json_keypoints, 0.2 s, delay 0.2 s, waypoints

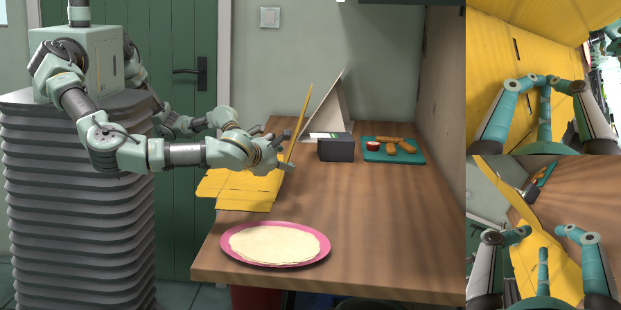R 645 -193 123, 34 88 -32, 12 -38 -92, 44, tips 0 -30 147, 26 15 147, -26 15 147. L 525 92 14, 51 -72 -47, 27 -39 88, 1, tips 0 12 147, 8 2 143, -6 1 143. Base. Camera 808 -1656 558, -18 94 -28, 98 20 2
{"right": {"points": [604.1, -299.3, 161.7, 641.4, -181.3, 152.5, 648.8, -205.2, 94.2], "thumb": [0.0, -29.9, 146.6], "index": [25.7, 15.1, 146.6], "middle": [-25.6, 14.8, 146.8]}, "left": {"points": [463.5, 178.6, 70.3, 527.5, 88.1, 23.2, 521.9, 96.2, 4.6], "thumb": [0.0, 12.0, 147.2], "index": [7.7, 1.6, 142.7], "middle": [-5.6, 1.3, 142.8]}, "base": [0.0, 0.0, 0.000]}

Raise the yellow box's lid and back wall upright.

{"right": {"points": [576.1, -316.2, 160.6, 606.9, -198.5, 142.6, 623.5, -222.1, 97.1], "thumb": [0.0, -24.8, 145.1], "index": [19.6, 11.4, 144.7], "middle": [-19.0, 11.0, 144.8]}, "left": {"points": [473.1, 174.3, 90.5, 531.7, 82.5, 39.2, 528.0, 92.0, 21.9], "thumb": [0.0, 6.7, 144.9], "index": [8.8, -2.6, 144.2], "middle": [-3.9, -6.4, 143.6]}, "base": [0.4, 0.1, 0.000]}
